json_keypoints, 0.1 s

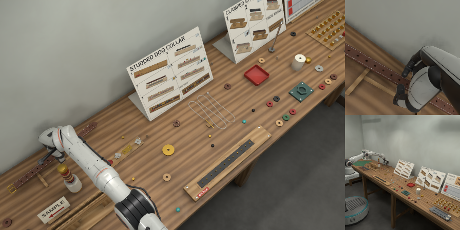R 927 79 36, -3 10 -99, 100 7 -3, 12, tips 25 42 155, 25 88 156, 9 64 91, -15 61 81, -31 59 73. Base. Camera 113 120 1361, 39 -36 -85, -68 -73 0
{"arm": {"points": [930.9, 66.9, 155.2, 910.9, 78.0, 36.3, 943.0, 80.1, 35.5], "thumb": [24.9, 42.3, 154.7], "index": [25.3, 87.7, 156.4], "middle": [9.3, 63.8, 90.6], "ring": [-14.6, 60.6, 80.8], "little": [-31.1, 59.0, 73.2]}, "base": [0.0, 0.0, 0.000]}

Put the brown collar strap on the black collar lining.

{"arm": {"points": [931.4, 66.5, 157.0, 917.5, 78.2, 38.0, 937.5, 79.5, 37.5], "thumb": [26.3, 53.0, 150.6], "index": [26.9, 78.6, 152.3], "middle": [9.3, 63.8, 89.6], "ring": [-14.6, 61.6, 78.8], "little": [-30.5, 59.0, 73.1]}, "base": [-0.2, 0.0, 0.000]}
